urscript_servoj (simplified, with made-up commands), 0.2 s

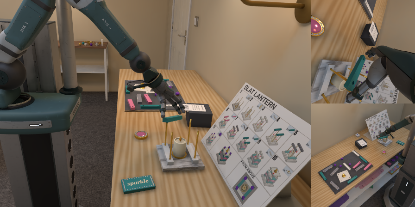R joints -93 26 113 0 -65, 58 572 143, 53 34 -78, -75 62 -24, 96, tips 15 -26 115, 21 119 116, 4 120 117. Torso joints 615. Base. Camera 889 410 545, -91 10 -39, 9 99 5
servoj([-1.6164, 0.4576, 1.9753, 0.0078, -1.1274])
rq_move(0)
set_thumb([0.015, -0.026, 0.115])
set_index([0.021, 0.119, 0.116])
set_middle([0.004, 0.120, 0.117])
set_torso([0.615])
set_base([0.000, 0.000, 0.0000])

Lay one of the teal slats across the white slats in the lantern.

servoj([-1.6093, 0.4799, 1.9802, -0.0193, -1.1327])
set_base([0.000, 0.000, -0.0004])
